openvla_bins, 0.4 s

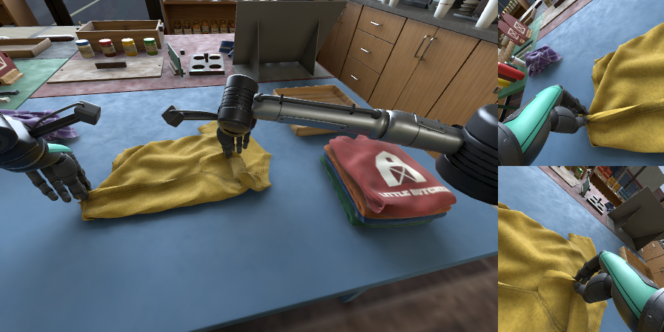R -51 -35 520, -3 67 74, -15 -73 66, 0, tips 15 40 123, 21 53 125, 5 53 124, -12 49 122, -27 51 109. L -336 52 423, 7 80 60, 57 46 -68, 0, tips 15 -40 125, 23 -51 126, 3 -50 125, -13 -47 122, -28 -48 110. Base. Head -6 30. Camera 377, 3 -70 -71

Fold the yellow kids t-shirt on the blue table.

130 118 104 128 128 128 0 128 128 128 128 128 128 128 128 128 128 127 128 128 128 128 128 128 128 128 128 128 0 128 128 128 128 128 128 128 128 128 128 128 128 128 128 128 128 128 128 128 128
